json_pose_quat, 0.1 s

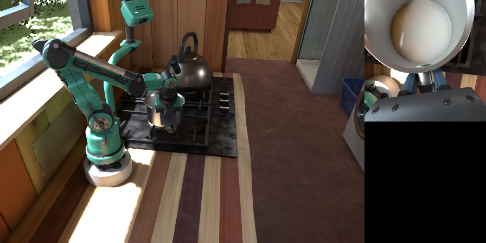R 166 141 1016, -8 27 -96, 96 27 0, 25. Camera 305 -620 1529, -10 82 -56, 99 13 1
{"arm": {"position": [0.166, 0.141, 1.016], "rotation": [0.114, -0.597, -0.790, -0.084], "gripper": 0.025}}

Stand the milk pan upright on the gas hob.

{"arm": {"position": [0.149, 0.171, 1.011], "rotation": [0.119, -0.638, -0.755, -0.093], "gripper": 0.000}}
